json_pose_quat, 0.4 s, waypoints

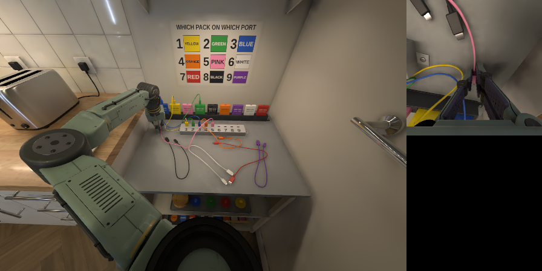R 809 248 21, 18 5 -98, -27 96 0, 7. Base. Head 1 45. Camera 237 1 529, 71 1 -70, 1 -100 0
{"arm": {"position": [0.809, 0.248, 0.021], "rotation": [0.095, -0.136, 0.986, 0.014], "gripper": 0.007}, "base": [0.000, 0.000, 0.000], "head": [0.010, 0.777]}

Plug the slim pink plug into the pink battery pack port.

{"arm": {"position": [0.798, 0.241, 0.133], "rotation": [0.035, 0.049, 0.998, 0.028], "gripper": 0.000}, "head": [0.008, 0.778]}
